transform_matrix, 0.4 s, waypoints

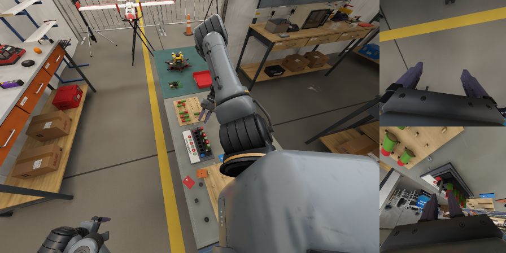R 126 -551 101, 34 59 -73, -94 15 -32, 27. L 534 30 20, 0 0 -100, 0 100 0, 94. Base. Head -85 55. Camera 166 -72 716, 5 -57 -82, -100 -8 0
right matrix: 0.072 -0.936 0.344 0.126 -0.794 0.155 0.587 -0.551 -0.603 -0.316 -0.733 0.101; gripper: 0.027
left matrix: -1.000 0.000 0.000 0.534 0.000 1.000 0.000 0.030 0.000 0.000 -1.000 0.020; gripper: 0.094
base: 0.000 0.000 0.000
head: -1.490 0.964

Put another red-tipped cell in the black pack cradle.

right matrix: 0.421 -0.808 0.413 0.140 -0.836 -0.168 0.522 -0.565 -0.352 -0.565 -0.746 0.093
left matrix: -1.000 0.000 0.000 0.533 0.000 1.000 0.000 0.030 0.000 0.000 -1.000 0.020
head: -1.488 0.964
